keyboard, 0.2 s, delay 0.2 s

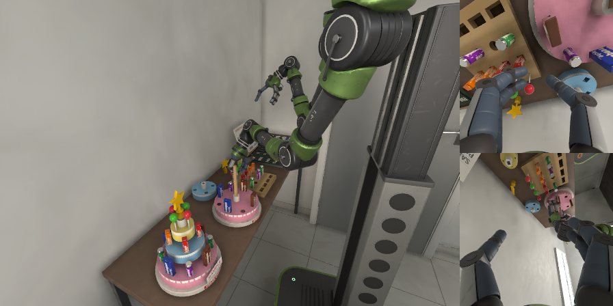R 184 252 1222, -47 79 -40, 65 0 -76, 100, tips 0 -59 146, 12 58 147, -12 58 147. L 16 557 966, -9 99 13, -82 0 -57, 29, tips 0 23 145, 12 -22 147, -12 -23 147. Base. Camera 1514, -2 42 91, 100 5 0

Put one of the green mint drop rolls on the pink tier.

L> d15 f11 s2 k1 e2
